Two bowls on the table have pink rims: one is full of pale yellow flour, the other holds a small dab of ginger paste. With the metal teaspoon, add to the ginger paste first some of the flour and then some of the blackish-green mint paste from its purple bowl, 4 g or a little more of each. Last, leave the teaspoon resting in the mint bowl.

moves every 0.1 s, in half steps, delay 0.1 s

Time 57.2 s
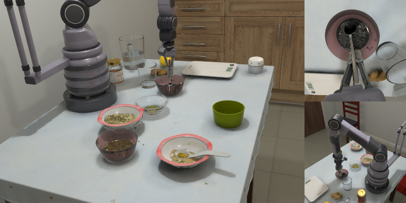C525 R509609551499600503400499505000

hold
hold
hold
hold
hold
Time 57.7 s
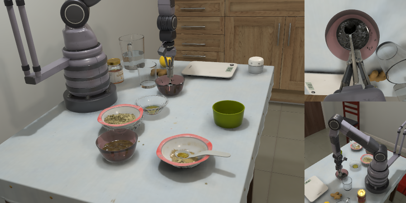C525 R509609551499600503400499505000

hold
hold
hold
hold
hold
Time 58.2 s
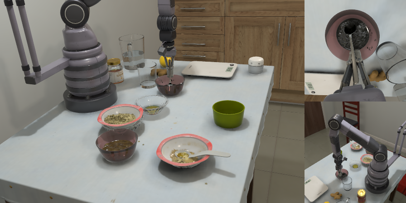C525 R509609551499600503400499505000

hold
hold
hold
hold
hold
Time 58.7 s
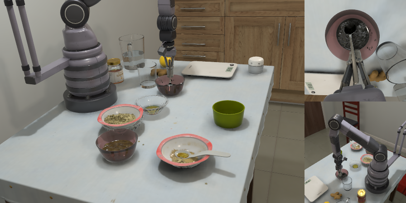C525 R509609551499600503400499505000

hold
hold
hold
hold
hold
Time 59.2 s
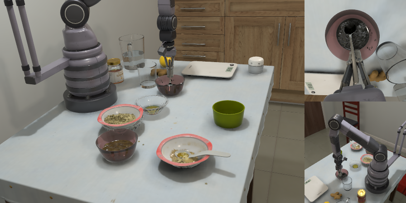C525 R509609551499600503400499505000

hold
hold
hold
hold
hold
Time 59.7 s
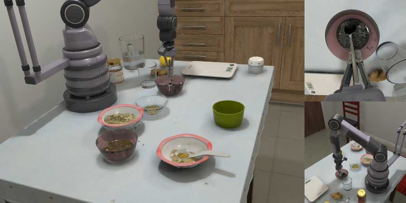C525 R509609551499600503400499505000

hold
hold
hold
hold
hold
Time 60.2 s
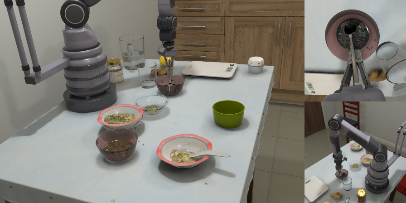C525 R509609551499600503400499505000

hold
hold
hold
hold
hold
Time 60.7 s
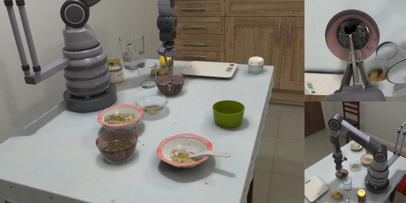C525 R509609551499600503400499505000

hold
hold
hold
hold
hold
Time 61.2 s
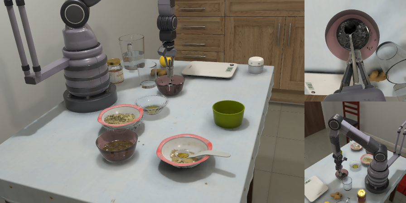C525 R509609551499600503400499505000

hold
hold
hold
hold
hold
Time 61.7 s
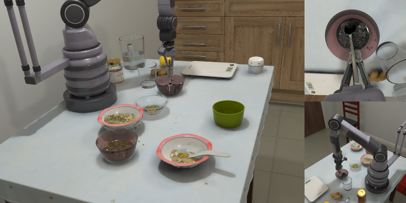C525 R509609551499600503400499505000

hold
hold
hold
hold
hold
